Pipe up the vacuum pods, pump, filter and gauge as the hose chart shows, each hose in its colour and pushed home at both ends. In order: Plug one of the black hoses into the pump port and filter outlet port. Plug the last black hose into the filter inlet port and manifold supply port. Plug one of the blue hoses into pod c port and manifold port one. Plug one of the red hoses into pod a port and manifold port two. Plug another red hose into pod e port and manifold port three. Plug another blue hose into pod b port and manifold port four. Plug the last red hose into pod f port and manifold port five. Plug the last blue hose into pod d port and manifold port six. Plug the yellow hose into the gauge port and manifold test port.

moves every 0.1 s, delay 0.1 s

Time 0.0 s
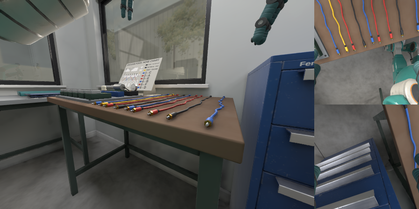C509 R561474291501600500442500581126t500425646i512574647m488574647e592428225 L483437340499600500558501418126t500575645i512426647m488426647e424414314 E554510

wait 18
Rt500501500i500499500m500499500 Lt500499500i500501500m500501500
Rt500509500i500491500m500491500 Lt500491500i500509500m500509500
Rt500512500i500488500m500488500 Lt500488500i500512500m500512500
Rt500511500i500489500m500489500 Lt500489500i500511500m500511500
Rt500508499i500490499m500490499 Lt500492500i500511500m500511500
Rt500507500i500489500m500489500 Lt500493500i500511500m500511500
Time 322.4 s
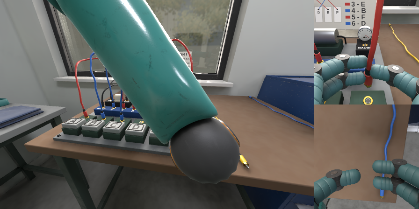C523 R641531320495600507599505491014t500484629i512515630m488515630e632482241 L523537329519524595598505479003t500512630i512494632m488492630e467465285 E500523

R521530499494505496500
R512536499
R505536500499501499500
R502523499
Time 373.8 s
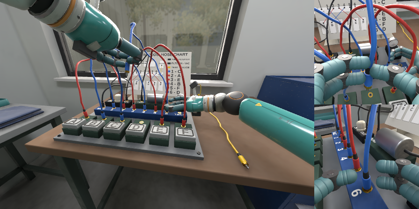C523 R513542354417523551553502585022t500480630i512519630m488519630e582534254 L481504327529541586594506465001t500512630i512497630m488492630e416418268 E500523

R530479483500500500500 L507545509514502494500e493579534
R529476481499500499500 L505543508513502495500e494573523
R528473481497500498500t500504500i500496500m500496500 L504539507511502496500e502560515
R528476480494500496500t500504498i500498499m500498499 L504537507507501497500
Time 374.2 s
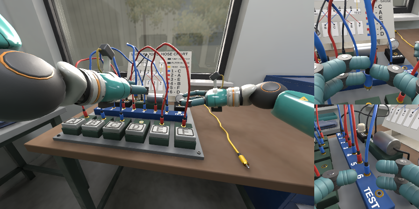C523 R526533346418524551553502584022t500480630i512519630m488519630e595534246 L484522331535521591593505463001t500512630i512497630m488492630e415450283 E500523

R526479480492500494500t500503500i500497500m500497500 L504534507504501498500
R523481480490500492500t500503498i500497499m500497499e527479497 L503529507
R520484480488500490500t500507496i500494497m500494497 L502527506e503526501
R519486480486500489500t500501500i500499500m500499500 L501516504500500500500e499518500
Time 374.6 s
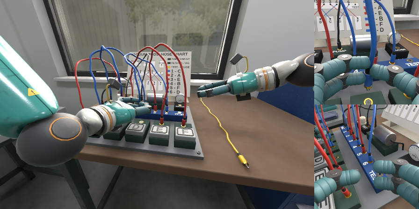C523 R536524337421539548555508583014t500484628i512515630m488515630e608526243 L486536334537515592593504463001t500512630i512497630m488492630e419466286 E500523

R518488481485500489500t500504499i500496499m500496499
R518487481485500489500t500496503i500502502m500502502 L500500500
R519487480486500489500
R519487480486500489500
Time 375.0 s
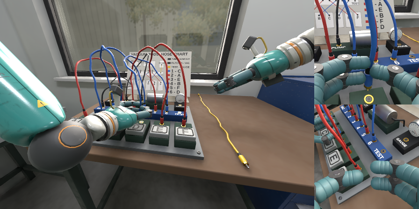C523 R545519328430561538557516580010t500486628i512513629m488513629e618513245 L486538334536514592593504463001t500512630i512497630m488492630e418471286 E500523

R517488481486501489500
R515489482486502489500
R513492483486504489500
R511495484488506490500
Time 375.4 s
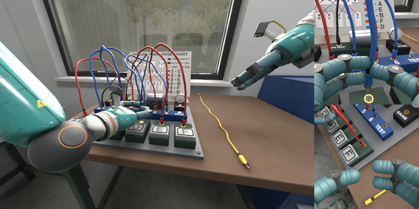C523 R552515319442577525563523574014t500484629i512515630m488515630e623501247 L486538334536515592593504463001t500512630i512497630m488492630e418471286 E500523

R508498485489508491500
R504501487491511492500
R501504489492513492500
R500505489492514492500
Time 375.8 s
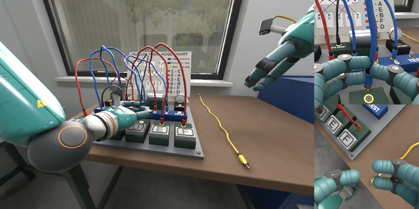C523 R555514313456587520576524561014t500484629i512515630m488515630e625494249 L486538334536515592593504463001t500512630i512497630m488492630e418471286 E500523

R500505489492515492500
R500505489492515492500
R500505489492515492500
R499505489492515492500
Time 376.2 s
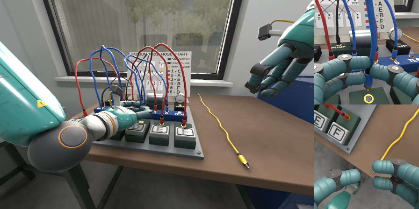C523 R556517308471594517590521539014t500484629i512515630m488515630e625490251 L486538334536515592593504463001t500512630i512497630m488492630e418471286 E500523

R499506489493514492500
R500506489493514492500e494493509
R500505489492515492500e496487509
R500505490492515492500e496483510
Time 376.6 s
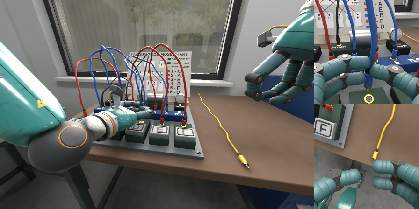C523 R556520303485598512598513516014t500484629i512515630m488515630e622488255 L486538334536515592593504463001t500512630i512496630m488492630e418471286 E500523

R500506490492514492500e496484510
R500505490493514492500e495484510
R500505490493514493500e495486509
R500503494495509496500 L500500500
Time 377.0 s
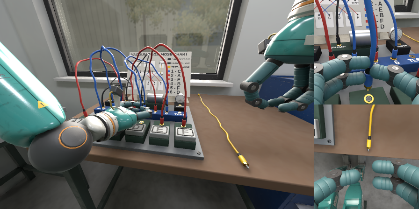C523 R556522299498600503600502494014t500484629i512515630m488515630e620481260 L486539334536515592593504463001t500512630i512496630m488492630e418471286 E500523

hold
hold
hold
hold
L500506500500504500500e492506497
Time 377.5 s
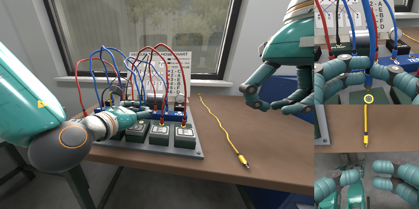C523 R556523298500600500599500488014t500484629i512515630m488515630e619479261 L486538334536515592593504463001t500512630i512496630m488492630e418471286 E500523

L501511500500508500500t500491495i500506497m500506497e485511495
L500510500500507500500t500490494i500507496e487509496
L500508499499505500500t500491495i500506497
L500506500
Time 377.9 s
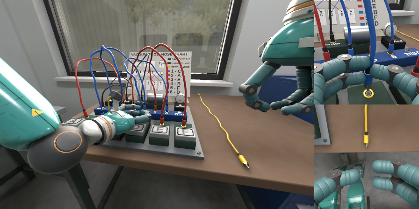C523 R556523298500600500599500488014t500484629i512515630m488515630e619479261 L486542334544515588589504455001t500512630i512496630m488492631e414474285 E500523

L500507500500501500500
Li500507496
L499503500t500490494m500507496
Lt500489493i500508495m500508496
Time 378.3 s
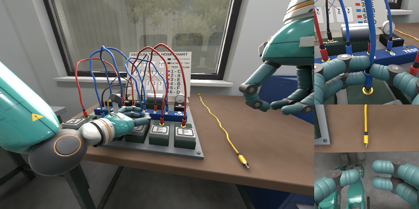C523 R556522298500600500599500488014t500484629i512515630m488515630e619479261 L487544334546515588588504453001t500512630i512496631m488492630e414476285 E500523

R500500500 Lt500488492i500509494m500509495
hold
L500503500t500486491i500511493m500510494
L499507500502500499500t500485490m500511494
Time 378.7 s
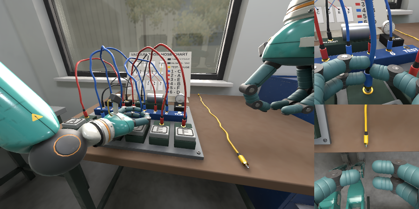C523 R556523297500600500599500488014t500484629i512515630m488515630e619479261 L486544334546515588588504453001t500512630i512496631m488492630e414476285 E500523

L499510500504500498500
L499513499i500512493
L499515499
L498518499
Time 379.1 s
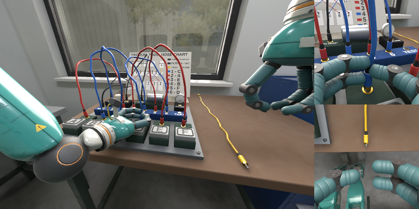C523 R556523297500600500599500488014t500484629i512515630m488515630e619479262 L487545334546509588588503453001t500512630i512496631m488492630e414479285 E500523

L499516500
L499517500
L498516500
L498513500
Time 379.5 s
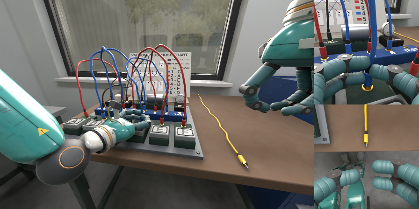C523 R556523297500600500599500488014t500484629i512515630m488515630e619480262 L487546335546509588588504453001t500512630i512496631m488492630e415481285 E500523

L499509500
hold
hold
hold
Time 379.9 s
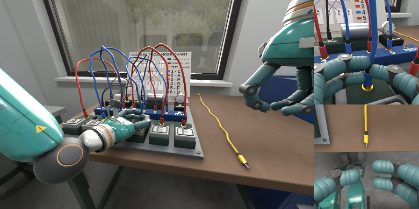C523 R556523297500600500599500488014t500484629i512515630m488515630e619479262 L487546334546510588588504453001t500512630i512496631m488492630e414480285 E500523

L499509501
L499508501
L500503500
L500499500500500500500
hold
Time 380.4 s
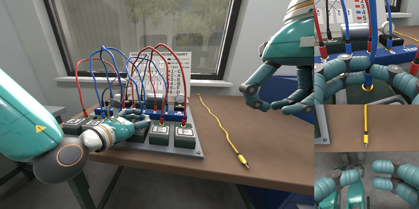C523 R556522297500600500599500488014t500484629i512515630m488515630e619479262 L487545334546511588588503453001t500512630i512497631m488492631e414479285 E500523

Li500511493
Lt500491494i500504496m500506496
Lt500501498i500492499m500496499
Lt500508501i500485500m500490500
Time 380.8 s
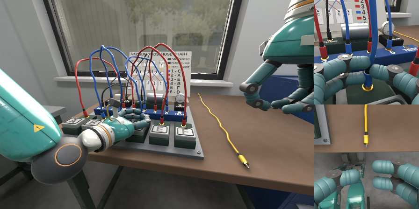C523 R556522297500600500599500488014t500484629i512515630m488515630e619479261 L487545334546510588588504453001t500512630i512496631m488492631e414479284 E500523

Lt500509501i500485500m500489500
L500501500t500508501m500491501
Lt500503499i500496500m500496500
Lm500499500
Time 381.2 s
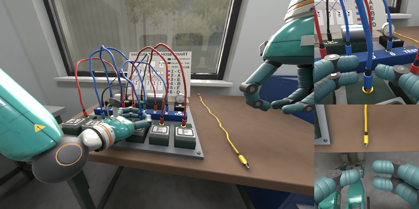C523 R556522297500600500599500488014t500484629i512515630m488515630e619479261 L487545334546510588588504453021t500520630i512481630m488482630e414479284 E500523

hold
Lt500499500
hold
hold
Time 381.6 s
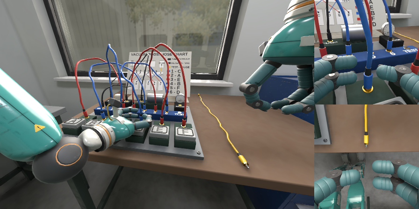C523 R556522297500600500599500488014t500484629i512515630m488515630e619479261 L487545334546510588588504453023t500520629i512480630m488481630e414479284 E500523

hold
hold
L500502499
hold
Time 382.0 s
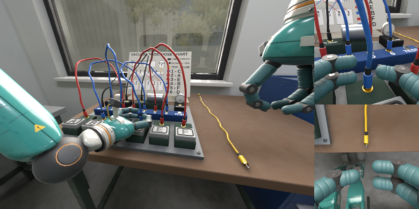C523 R556522297500600500599500488014t500484629i512515630m488515630e619479261 L487545334546510588588504453022t500520629i512480630m488481630e414479284 E500523

hold
hold
hold
hold
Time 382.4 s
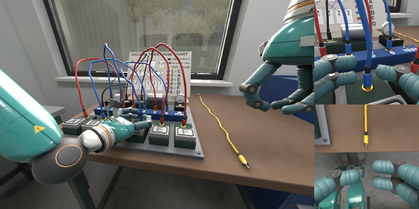C523 R556522297500600500599500488014t500484629i512515630m488515630e619479261 L487545334546510588588504453022t500520629i512480630m488481630e414480284 E500523

hold
hold
L494499488
L487498475e483502493
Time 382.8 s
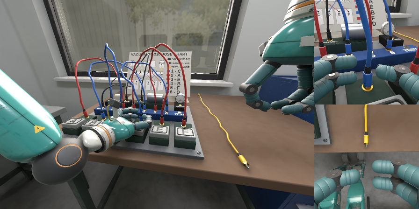C523 R556522297500600500599500488014t500484629i512515630m488515630e619479261 L487545334546510588588504453022t500520629i512480630m488481630e414480284 E500523

L483495469e475505489
L483491468e475501489
L484488467500501501500
L485483469499502501500
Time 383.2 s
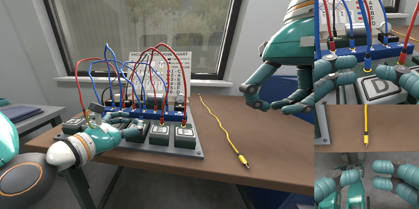C523 R556522297500600500599500488014t500484629i512515630m488515630e619479261 L480543322546510588588503453022t500520629i512480630m488481630e405480280 E500523

L489477474498505501500e472482485
L492473478497508502500e469474481
L496469485496511504500
L500467490494513505500e474454477
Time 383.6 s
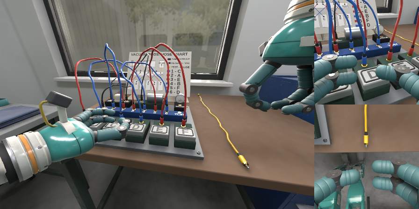C523 R556522297500600500599500488014t500484629i512515630m488515630e619479261 L475533310552514585585504448022t500520629i512481630m488481630e394472274 E500523

L503465494493515505500e472454470
L505465496492516504500
L505463498492516504500
R500500500 L506463498493516505500
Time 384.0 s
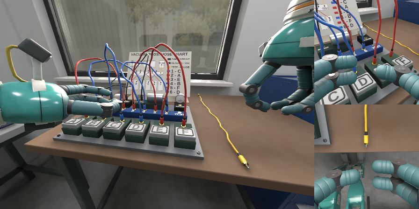C523 R556523297500600500599500488014t500484629i512515630m488515630e619479261 L476519306567526570572504430022t500520629i512481630m488481630e383452263 E500523

L507461498494517505500
L507461499494516504500
L506465500496514503500
L506472501498511502500
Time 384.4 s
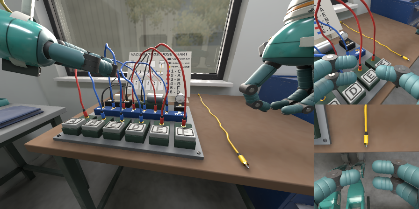C523 R556523297500600500599500488014t500484629i512515630m488515630e619479261 L479503305579536550553502415022t500520629i512481630m488481630e377439249 E500523

L505476502498509502500
L505472502498510502500
L508463503499513501500e494519502
L510455503500516500500e502509509
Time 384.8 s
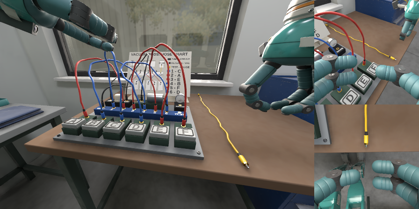C523 R556523297500600500599500488014t500484629i512515630m488515630e619479261 L482491305584541536539501408022t500520629i512481630m488481630e372445245 E500523

L513448503500518500500e509502516
L512452503500516501500
L507471502500510500500
L503491501
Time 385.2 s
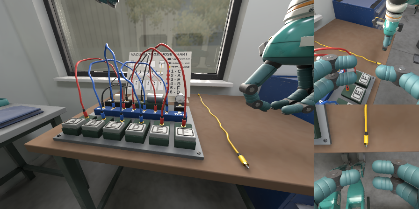C523 R556522297500600500599500488014t500484629i512515630m488515630e619479261 L486471307589542516517501401022t500520629i512481630m488481630e375446250 E500523

hold
hold
B502499500
B510497502
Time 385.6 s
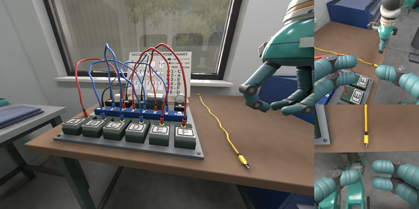C523 R556523297500600500599500488014t500484629i512515630m488515630e619479261 L487469307590542513514501401022t500520629i512481630m488481630e376447252 E500523

B524492504
B538487507
B548483508
B551482509
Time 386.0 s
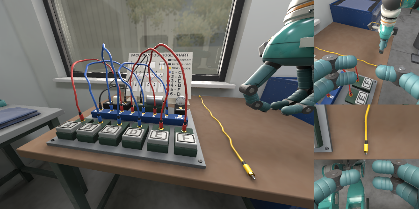C523 R556522298500600500599500488014t500484629i512515630m488515630e620479262 L487469307590542513514501401022t500520629i512481630m488481630e376447253 E500523

B548483508
L499499498500500500500 B538487507
B525491505
hold
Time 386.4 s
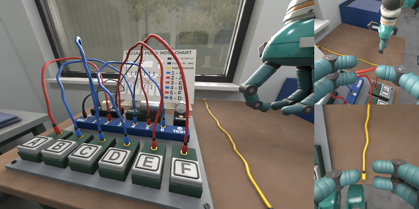C523 R556523297500600499599500488014t500484629i512515630m488515630e619479261 L487469307590542513514500401022t500520629i512481630m488481630e376447251 E500523

hold
hold
hold
hold
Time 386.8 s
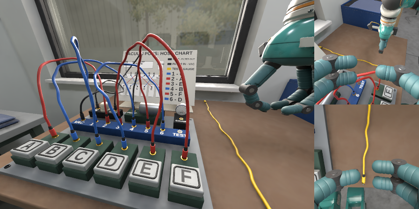C523 R556522297500600500599500488014t500484629i512515630m488515630e619479262 L487469307590542513514501401022t500520629i512481630m488481630e376447252 E500523

L501501502
hold
hold
hold
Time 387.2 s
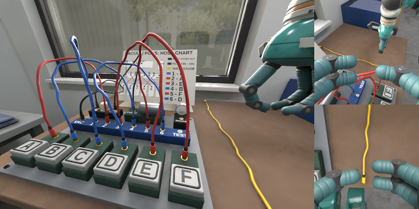C523 R556523297500600500599500488014t500484629i512515630m488515630e619479261 L487469307590542513514500401022t500520629i512481630m488481630e376447252 E500523

hold
R501517501
R502534500
R502541500
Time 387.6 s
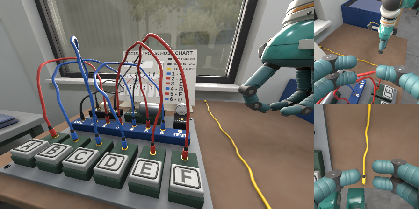C523 R556525298500600500599500488014t500484629i512515630m488515630e619480261 L487469307590542513514500401022t500520629i512481630m488481630e376447252 E500523

R502539501
R501540500
R501538500
R501523500501501500500
